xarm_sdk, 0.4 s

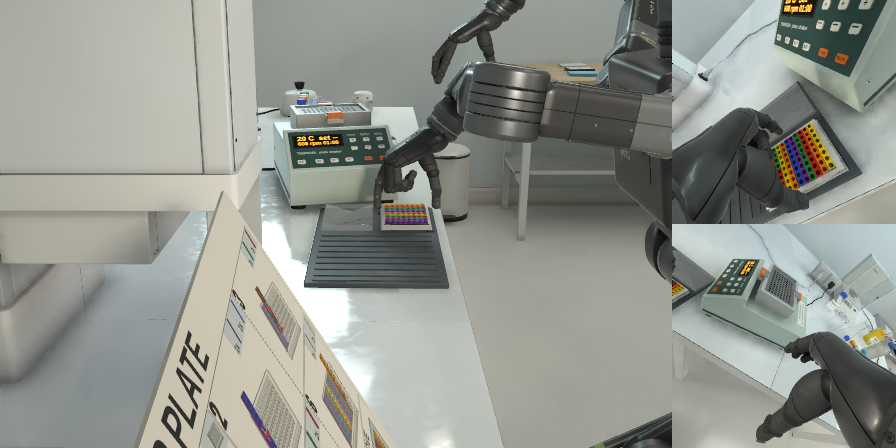R 344 -343 1060, 0 0 -100, 100 0 0, 96, tips 15 -12 123, 21 106 124, 4 106 125, -13 107 122, -28 104 102. L 478 -19 891, 0 0 -100, -100 1 0, 60, tips 15 4 124, 15 -97 125, 6 -44 74, -10 -40 66, -21 -39 59. Base. Camera 538 1297 1280, 5 -95 -31, -100 -4 -1
right.set_servo_cartesian([343.7, -342.7, 1059.5, -179.9, -0.1, 90.0])
right.set_gripper_position(850)
right.move_thumb(15.0, -12.0, 123.1)
right.move_index(21.1, 105.6, 124.2)
right.move_middle(4.0, 106.3, 125.3)
right.move_ring(-12.5, 106.7, 121.6)
right.move_little(-28.1, 104.4, 102.2)
left.set_servo_cartesian([478.2, -18.7, 890.8, 179.9, 0.0, -90.3])
left.set_gripper_position(528)
left.move_thumb(14.9, 4.1, 124.0)
left.move_index(15.2, -97.5, 125.0)
left.move_middle(6.2, -43.6, 74.3)
left.move_ring(-10.1, -40.5, 66.2)
left.move_little(-21.3, -39.1, 59.3)
base.move(0.0, 0.0, 0.0)

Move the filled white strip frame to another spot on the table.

right.set_servo_cartesian([343.9, -343.2, 1059.4, -180.0, -0.1, 90.0])
right.move_thumb(14.9, -12.0, 123.1)
left.set_servo_cartesian([478.3, -15.1, 886.2, 179.9, 0.1, -90.8])
left.set_gripper_position(526)
left.move_thumb(15.0, 3.5, 124.0)
left.move_index(15.3, -97.2, 125.8)
left.move_middle(6.2, -43.7, 73.8)
left.move_ring(-10.5, -40.6, 65.8)
left.move_little(-21.1, -39.1, 59.3)
